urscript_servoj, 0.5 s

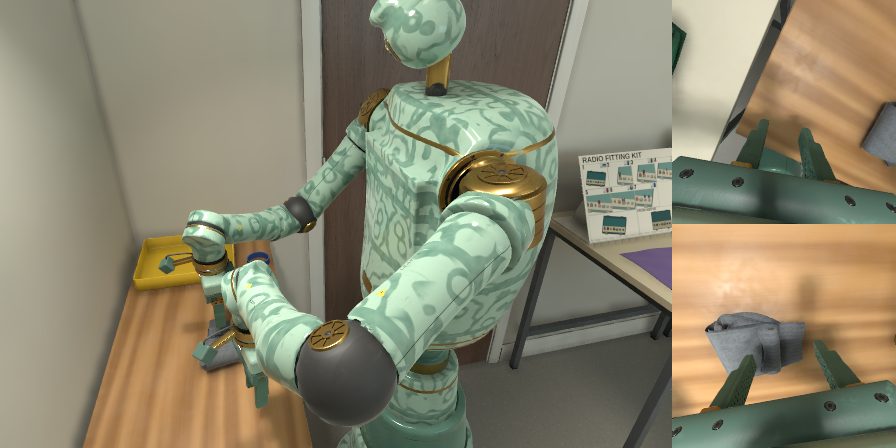R joints 41 6 -42 87 140 152 -31, 462 -88 84, 3 -11 -99, 19 -97 11, 72. L joints 83 39 -105 114 96 -89 122, 389 160 93, 5 3 -100, 28 -96 -1, 38. Torso joints 425. Base. Camera 368 690 696, -19 -86 -48, -98 22 0
servoj([0.7154, 0.0990, -0.7395, 1.5264, 2.4511, 2.6488, -0.5464]) # right
rq_move(89) # right
servoj([1.4447, 0.6837, -1.8346, 1.9915, 1.6719, -1.5567, 2.1224]) # left
rq_move(167) # left
set_torso([0.425])
set_base([0.000, 0.000, 0.0000])

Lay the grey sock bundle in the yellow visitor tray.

servoj([0.6733, -0.1083, -0.7361, 1.3698, 2.3861, 2.5203, -0.4667]) # right
servoj([1.4286, 0.8291, -1.8281, 2.0648, 1.6254, -1.5086, 2.0717]) # left
set_base([0.000, 0.000, 0.0002])
